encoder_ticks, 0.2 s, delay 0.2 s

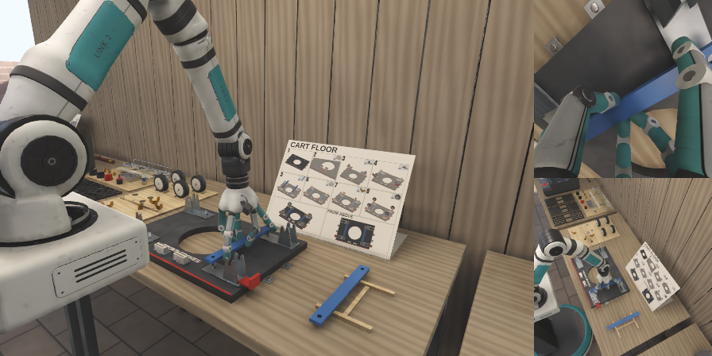R joints -2 31 121 -9 29 -80, 503 -1 55, 1 -8 -100, 0 100 -8, 21, tips 0 -20 146, 89 -29 145, 10 15 145, -10 15 145, -100 -32 140. Torso joints 693. Base. Camera -108 -543 464, 77 58 -28, 60 -80 1
2023,2400,3421,1945,2372,1139,21,0,-20,146,89,-29,145,10,15,145,-10,15,145,-100,-32,140,693,0,0,2048

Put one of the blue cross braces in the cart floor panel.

2023,2417,3418,1940,2358,1145,18,0,12,122,90,-30,145,15,-12,132,-16,-11,132,-100,-32,140,693,0,0,2048
